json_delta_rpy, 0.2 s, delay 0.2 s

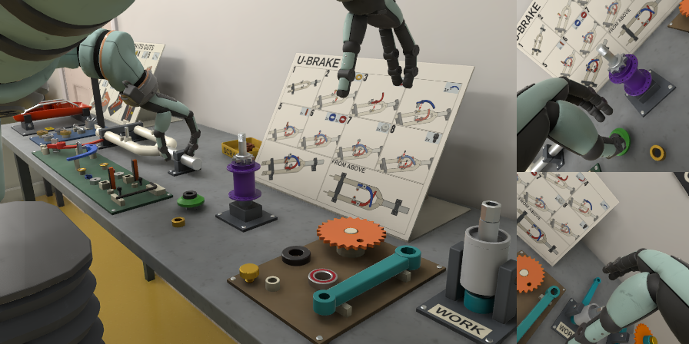R 450 -350 1112, 0 0 -100, 100 0 0, 81, tips 13 -10 103, 18 89 104, 3 90 105. L 389 30 960, 1 0 -100, -100 -2 -1, 30, tips 13 -18 104, 20 -60 105, 6 -61 105. Base. Camera 8 -720 1203, 56 76 -33, 80 -60 -4

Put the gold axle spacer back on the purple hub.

{"left": {"position": {"x": -0.6, "y": 0.6, "z": -35.4}, "grip": 0.38}}
